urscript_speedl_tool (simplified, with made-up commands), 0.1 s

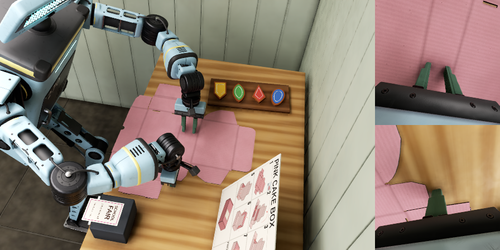R -57 1106 665, 1 100 0, -21 0 -98, 0. L 0 1101 905, -5 97 -25, -98 0 21, 30. Base. Camera 1118, 0 77 64, 100 1 0

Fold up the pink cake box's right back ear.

right: speedl(in_tool([0.000, 0.000, 0.000, 0.00, 0.00, 0.00]), a=5)
right: rq_move(255)
left: speedl(in_tool([0.000, 0.000, 0.000, 0.00, 0.00, 0.00]), a=5)
left: rq_move(185)
set_base([0.000, 0.000, 0.00])
